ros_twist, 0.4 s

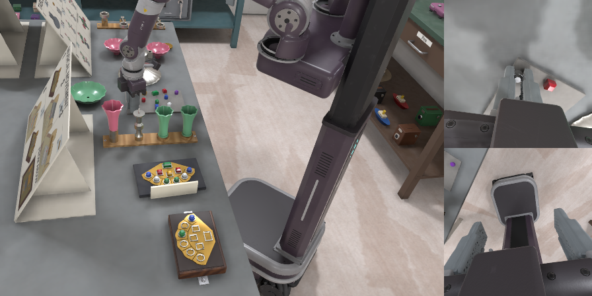R 343 -69 334, 0 0 -100, 0 -100 0, 94. L 470 315 26, 0 0 -100, 90 -43 0, 12. Base. Camera -296 1208 906, 32 -68 -66, -84 -52 13

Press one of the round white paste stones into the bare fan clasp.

right_twist: {linear: {x: 0.000, y: 0.000, z: 0.000}, angular: {x: 0.00, y: 0.00, z: 0.00}}
right_gripper: {position: 0.094}
left_twist: {linear: {x: 0.000, y: -0.001, z: 0.027}, angular: {x: 0.00, y: 0.00, z: 0.00}}
left_gripper: {position: 0.000}
cmd_vel: {linear: {x: 0.000, y: 0.000}, angular: {z: 0.000}}
